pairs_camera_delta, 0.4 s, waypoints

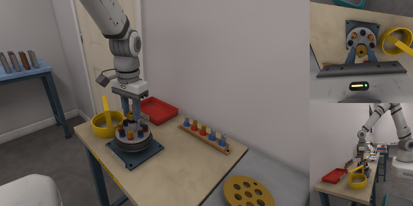R -77 38 567, 1 88 47, -81 -27 52, 34. Base. Camera 1243, -1 -88 -47

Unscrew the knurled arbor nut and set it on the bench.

position x=+1 y=-1 z=-2 rotation rx=+0.1 ry=+10.0 rz=+5.4 grip=+15 | base forward=+0 left=+0 turn_left=+0.0
